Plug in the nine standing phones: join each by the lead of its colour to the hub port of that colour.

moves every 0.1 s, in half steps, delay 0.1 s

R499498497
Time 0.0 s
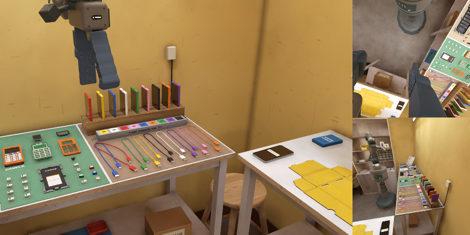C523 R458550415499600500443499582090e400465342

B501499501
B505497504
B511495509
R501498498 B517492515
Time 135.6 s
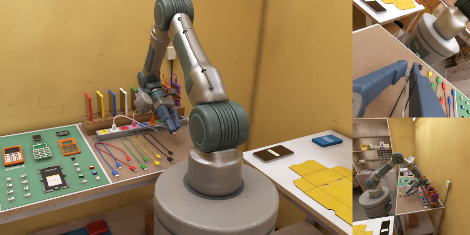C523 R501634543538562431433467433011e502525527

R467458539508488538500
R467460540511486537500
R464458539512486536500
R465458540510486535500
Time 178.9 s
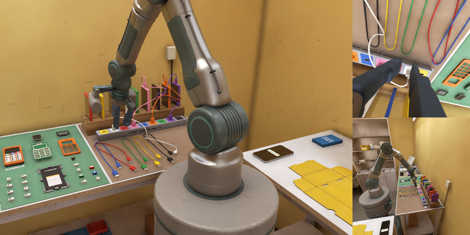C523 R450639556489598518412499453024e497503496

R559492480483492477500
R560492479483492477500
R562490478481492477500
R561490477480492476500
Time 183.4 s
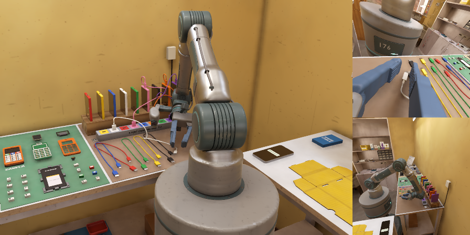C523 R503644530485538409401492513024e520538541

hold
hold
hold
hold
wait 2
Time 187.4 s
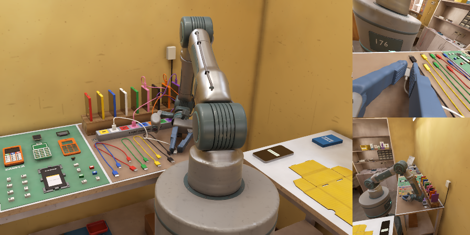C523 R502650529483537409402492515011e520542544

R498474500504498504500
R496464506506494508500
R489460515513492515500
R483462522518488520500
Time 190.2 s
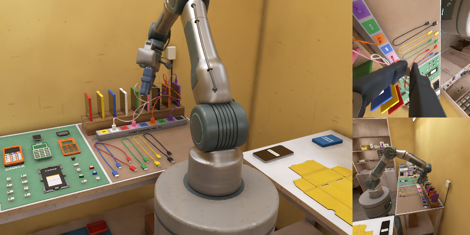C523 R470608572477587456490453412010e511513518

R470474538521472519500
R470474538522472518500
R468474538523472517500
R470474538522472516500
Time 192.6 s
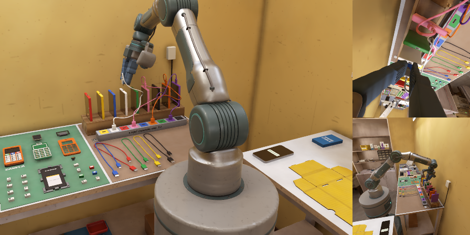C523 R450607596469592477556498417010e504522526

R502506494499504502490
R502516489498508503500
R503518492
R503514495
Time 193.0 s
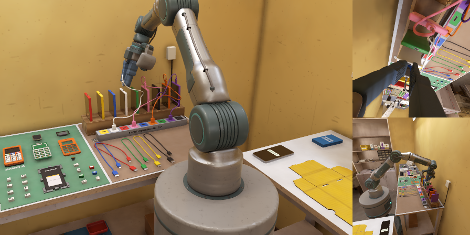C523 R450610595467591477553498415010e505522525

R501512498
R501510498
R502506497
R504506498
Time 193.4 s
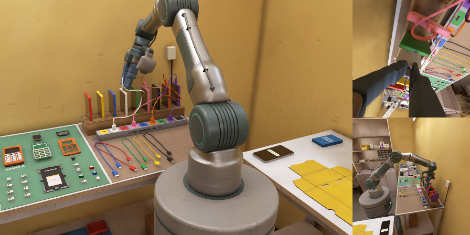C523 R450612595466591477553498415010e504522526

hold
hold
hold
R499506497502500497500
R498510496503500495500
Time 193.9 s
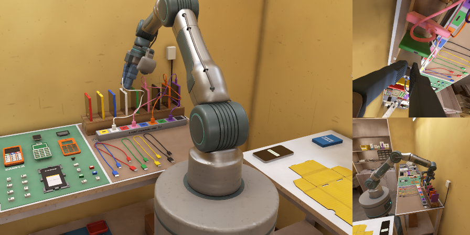C523 R450612596466591477553498415010e504523526

R499516494
R500522496
R502522497
hold
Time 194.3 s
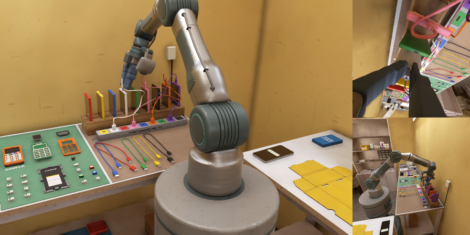C523 R450613595467592478553499415010e504523526

R501506498500500500500
R504498498499500502500
R504496498
hold
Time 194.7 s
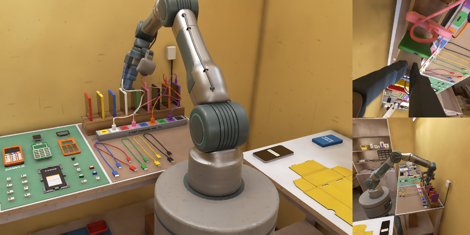C523 R450614595466591477553498415010e504523526

hold
hold
R501496498500500500514
hold
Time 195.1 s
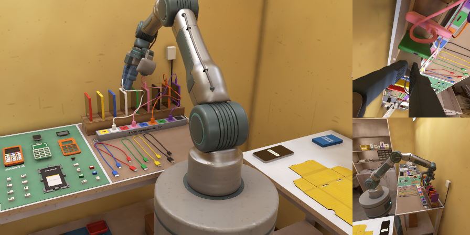C523 R450614595466591477553498415010e504522526

hold
R504496498
hold
hold
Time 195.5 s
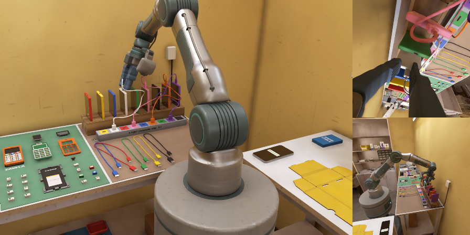C523 R450613595467591477553498415024e504522526

R503494499
R507484500
R511472502
R514462504
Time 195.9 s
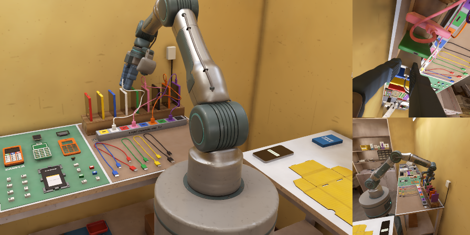C523 R451612596467591477553498415024e505522525

R516460505
R512474503
R506488499
hold
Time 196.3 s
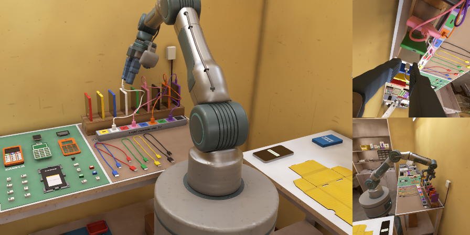C523 R453606597466591477553498415024e506521525

hold
hold
R503486499
R506472499
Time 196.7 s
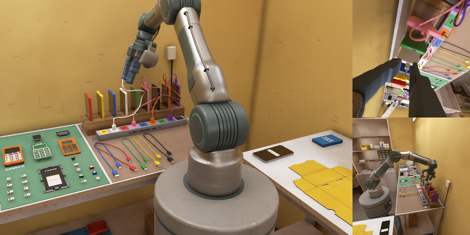C523 R453605597467591477553498415024e506521525

R511460490497504498500
R517456480491508495500
R523464465487516490500
R530480450486520485500
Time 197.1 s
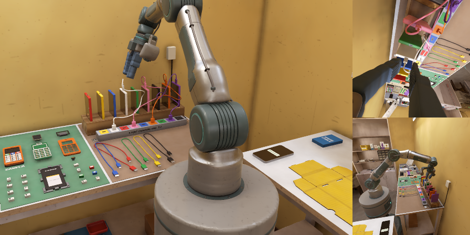C523 R456598594468591475548492413024e508518522

R533492438482524482500
R533496434480526480500
R535500434480526478500
R535500433482526478500
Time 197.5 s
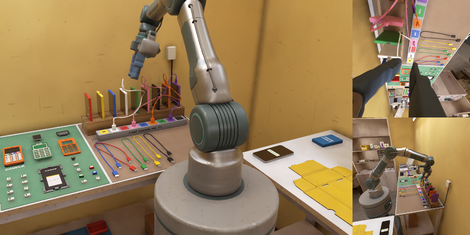C523 R462597581476592468529476408024e509511516

R534500432481526477500
R536498433482526477500
R535502435483524476500
R533508438483522475500
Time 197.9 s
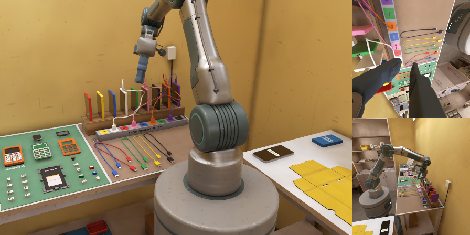C523 R469598568484590460507461408024e511507510

R530516442484522474500
R528524447483522473500
R526532450482522473500
R526536452483520474500
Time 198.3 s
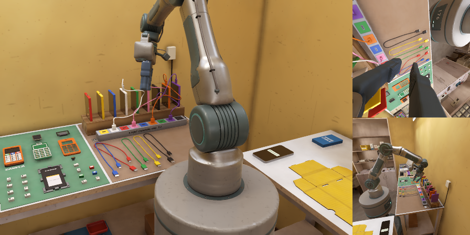C523 R474603557494587452485451414024e510506508

R525536453483518472500
R526536454482518471500
R526538453483518469500
R525536454484518469500
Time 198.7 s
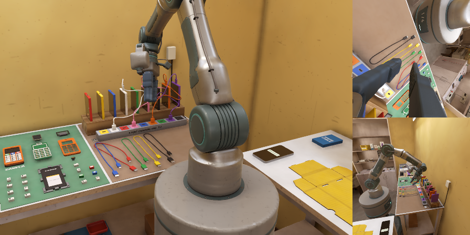C523 R479611548504581441463447424024e508509511

R526536453487516469500
R525536454486514469500
R526536453486514467500
R525536454487514466500
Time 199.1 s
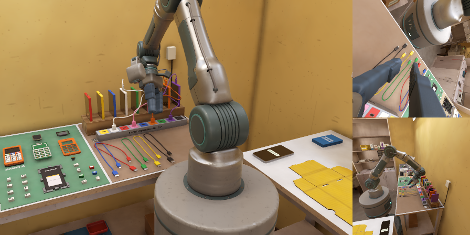C523 R484619539514572432444450434024e505512515

R526534453488512466500
R525534454487510466500
R527534454487510464500
R525536456488510463500
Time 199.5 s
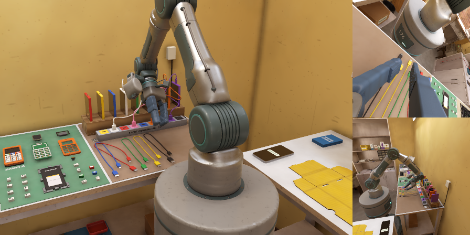C523 R489626530525561425427461444024e501518520

R526536455489508463500
R523536456490504462500
R522538460491504463500
R521542464493502464500
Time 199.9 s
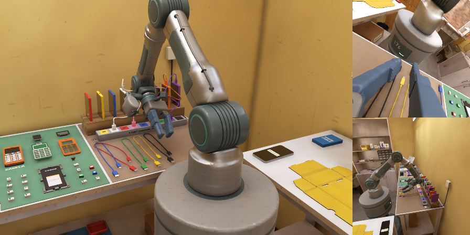C523 R494634521536547419417478449024e495526525

R520542470494502465500
R517538473494500468500
R512528480498500477500
R510518485499500486500
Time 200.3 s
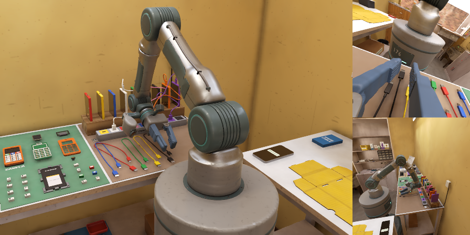C523 R497642516545534417413495451024e490536530

R506508492501500493500
hold
hold
hold
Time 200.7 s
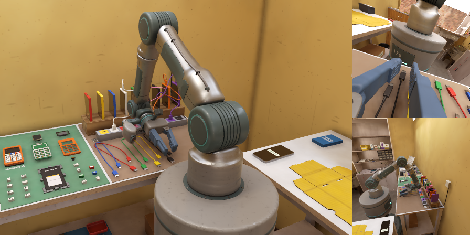C523 R497644515546533417413498451024e489538531

R506510499500502500497
R509522501
R509526501500502500500
R506522499
R503516499
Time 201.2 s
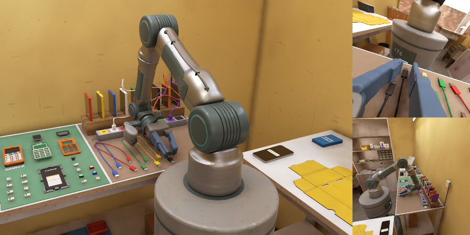C523 R498648516545532417412498452021e489542533

R501512498
hold
hold
R501500498501500503479
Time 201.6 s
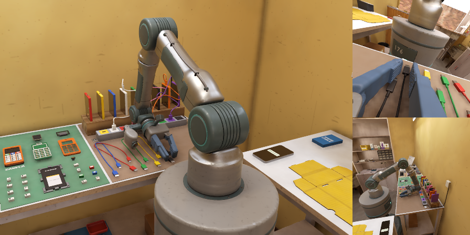C523 R498650516545532417412498452021e488543534

hold
hold
hold
hold
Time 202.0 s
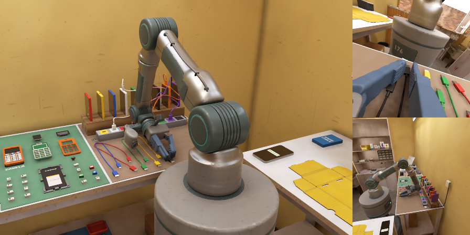C523 R498650516545533417413497452013e489543534

hold
R501494498
R501486498
R502474501503502502500
R503466507506504506500
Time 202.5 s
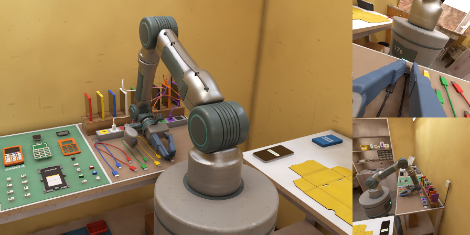C523 R498648516544534417412497452013e489541533

R505466515511508512500
R506470523517512518500
R505476532520514523500
R504478537522512524500
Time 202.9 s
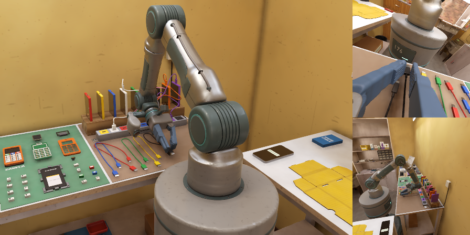C523 R499642521534547418410491458013e497530529

R504480537525512524500
R504480537526510523500
R506478538526510522500
R505478537527510520500
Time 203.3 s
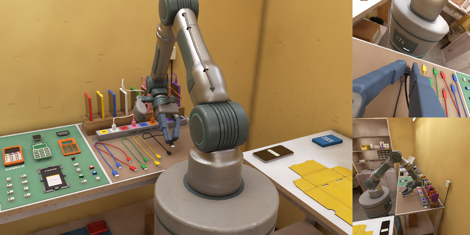C523 R499638529518565426409483463013e507520524

R505478537527508520500
R504480538528506520500
R504480543528506520500
R506482548529508518500
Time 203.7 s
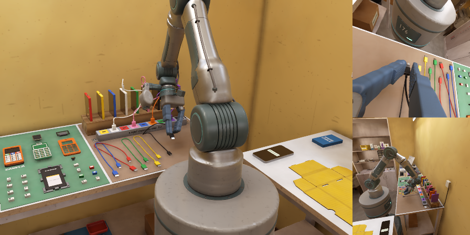C523 R500635537505579439410477464013e514511517

R509486555531508519500
R509490561533508519500
R510494568536506518500
R511494572537504516500
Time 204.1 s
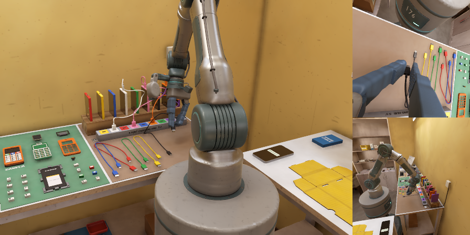C523 R502633549491590458411474463013e520506511

R511494572538504514500
R512492572536504512500
R511494571536502509500
R511494572534500508500
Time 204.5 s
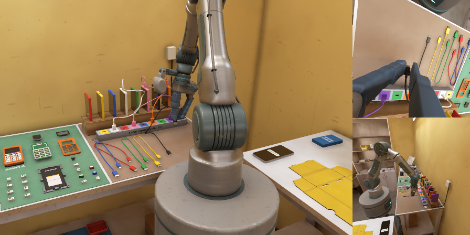C523 R504632564482597482412476459013e525503508

R511492572535500506500
R513492572536500504500
R512492571535500502500
R511496568531500500500
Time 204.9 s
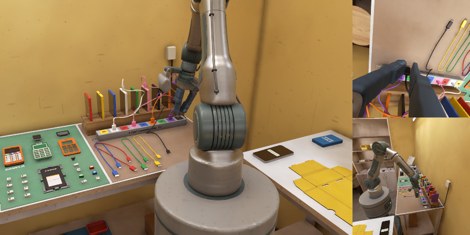C523 R506631579479598505413483454013e527503507

R510504564528500498500
R511512557525500499500
R511520548522498498500
R509524539517498498500
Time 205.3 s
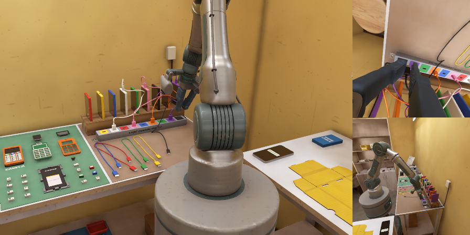C523 R509633592480596521413492451013e527505510

R505522525511500497500
R503514515508500498500
R501504507
hold
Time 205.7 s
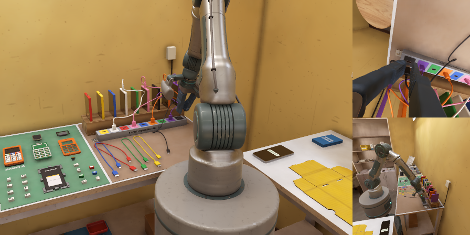C523 R509637596481594527413497450013e527507513

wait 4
R498498496
hold
hold
hold
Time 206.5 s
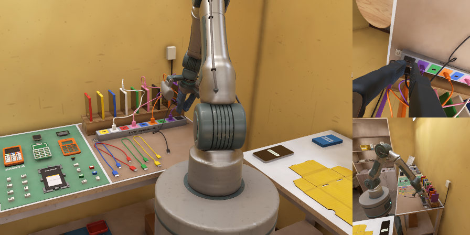C523 R509637596481594527413497451013e527507513

R499506502496500502500
R496516502495500504500
R496520503
R498516499
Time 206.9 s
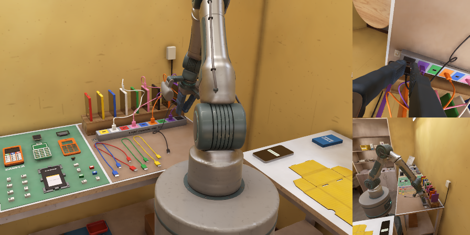C523 R508640597479595525413494451013e527509516

R499512497
R500510496
R499508497
R501506498
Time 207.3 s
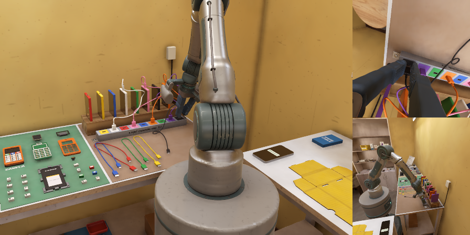C523 R508642597479595525413494451013e527510517

R501506498
hold
hold
R501508498
R501514498
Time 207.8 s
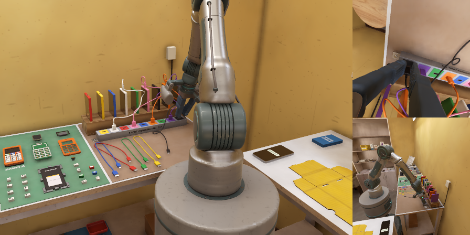C523 R508643597479594525413494451013e527510518

R501520498
R501524498
R501526498
hold
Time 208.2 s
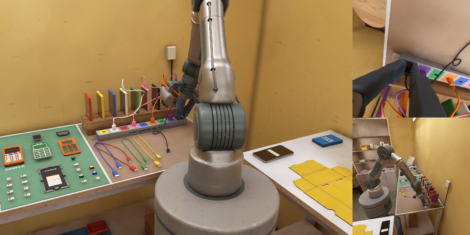C523 R508644597479594526413494451014e527511519

R499508497
R499500497
R499498497
hold
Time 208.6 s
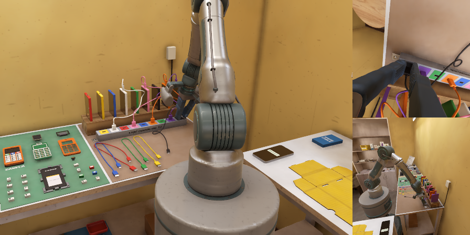C523 R508644597479595525413494451013e527511519

hold
R501498498500498500510
R501498498500498500507
hold
hold
